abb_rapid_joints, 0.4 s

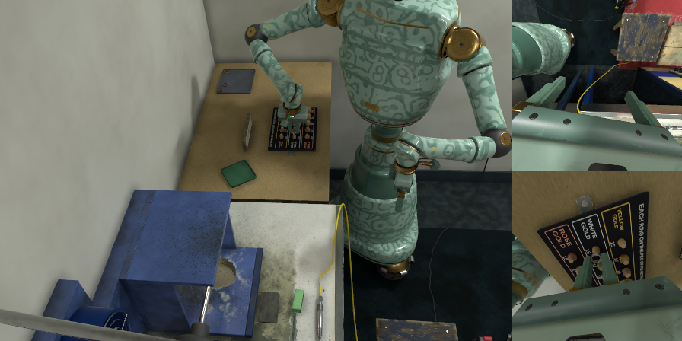R joints 57 59 -92 123 -149 96 11, 279 -263 54, -12 -8 -99, 48 -88 1, 18. L joints 38 43 -40 110 106 -134 26, 414 263 139, 0 0 -100, 93 37 0, 110. Torso joints 430. Base. Camera 1426 642 1358, -49 -49 -72, -63 77 -10
T_ROB_R: MoveAbsJ [56.5,58.9,-92.1,123.3,-149.5,96.2,11.4], vmax, fine, tool0;
T_ROB_R: g_MoveTo 17.6;
T_ROB_L: MoveAbsJ [38.2,43.2,-40.4,109.6,105.8,-134.2,25.7], vmax, fine, tool0;
T_ROB_L: g_MoveTo 110.0;
Set_torso [430.2];
Set_base [0.0,0.0,0.0];

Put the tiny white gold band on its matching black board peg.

T_ROB_R: MoveAbsJ [56.3,58.9,-92.1,123.0,-149.5,95.9,11.3], vmax, fine, tool0;
T_ROB_R: g_MoveTo 0.0;
Set_base [-0.1,-0.2,0.0];
